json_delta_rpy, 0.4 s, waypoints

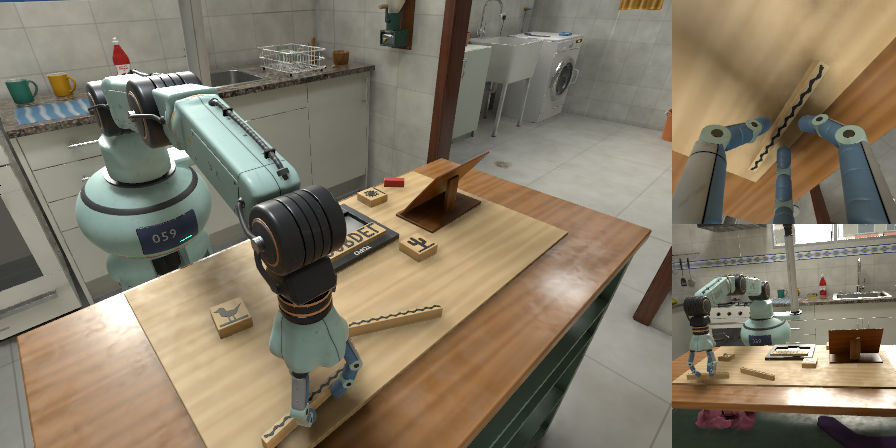R 698 -32 42, 5 0 -100, 100 9 5, 38, tips 0 -26 147, 23 14 147, -25 14 147. Base. Camera 954 -209 496, -65 55 -53, 66 75 -2

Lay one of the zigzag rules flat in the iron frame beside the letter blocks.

{"arm": {"position": {"x": 0.0, "y": 0.0, "z": -6.0}, "grip": 0.14, "thumb": {"thumb_x": 0.0, "thumb_y": 9.9, "thumb_z": 0.3}, "index": {"index_x": -8.2, "index_y": -4.8, "index_z": 0.1}, "middle": {"middle_x": 9.6, "middle_y": -4.9, "middle_z": 0.3}}, "base": {"forward": 0.0, "left": 0.2, "turn_left": 0.0}}
